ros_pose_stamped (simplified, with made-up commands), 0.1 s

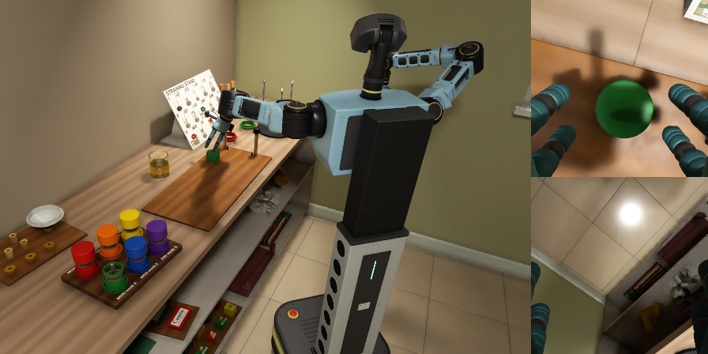R 395 -265 284, 0 0 -100, 0 100 0, 112, tips 19 -66 131, 19 66 131, -19 66 131, -19 -66 131. L 620 385 97, 16 37 -91, 91 -42 -1, 71, tips 19 43 131, 19 -43 131, -19 -43 131, -19 43 131. Base. Camera -1014 711 927, 81 -29 -51, -30 -95 6
right_pose: {position: {x: 0.3949, y: -0.2645, z: 0.2837}, orientation: {x: 0.000, y: -1.000, z: 0.000, w: 0.001}}
right_gripper: {position: 0.1117}
right_thumb: {thumb_x: 0.0186, thumb_y: -0.0659, thumb_z: 0.1312}
right_index: {index_x: 0.0186, index_y: 0.0657, index_z: 0.1312}
right_middle: {middle_x: -0.0186, middle_y: 0.0657, middle_z: 0.1312}
right_ring: {ring_x: -0.0186, ring_y: -0.0657, ring_z: 0.1312}
left_pose: {position: {x: 0.6201, y: 0.3851, z: 0.0967}, orientation: {x: -0.826, y: -0.524, z: -0.171, w: 0.117}}
left_gripper: {position: 0.0707}
left_thumb: {thumb_x: 0.0187, thumb_y: 0.0434, thumb_z: 0.1313}
left_index: {index_x: 0.0186, index_y: -0.0435, index_z: 0.1312}
left_middle: {middle_x: -0.0186, middle_y: -0.0431, middle_z: 0.1315}
left_ring: {ring_x: -0.0186, ring_y: 0.0431, ring_z: 0.1313}
base: {forward: 0.0000, left: 0.0000, turn_left: 0.000}

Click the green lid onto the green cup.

right_pose: {position: {x: 0.3946, y: -0.2643, z: 0.2838}, orientation: {x: 0.000, y: -1.000, z: 0.000, w: 0.000}}
left_pose: {position: {x: 0.6251, y: 0.3827, z: 0.0749}, orientation: {x: -0.827, y: -0.522, z: -0.177, w: 0.114}}
left_gripper: {position: 0.0709}
left_thumb: {thumb_x: 0.0187, thumb_y: 0.0429, thumb_z: 0.1313}
left_index: {index_x: 0.0186, index_y: -0.0429, index_z: 0.1315}
left_middle: {middle_x: -0.0186, middle_y: -0.0431, middle_z: 0.1314}
left_ring: {ring_x: -0.0186, ring_y: 0.0434, ring_z: 0.1313}
base: {forward: 0.0001, left: 0.0001, turn_left: 0.000}
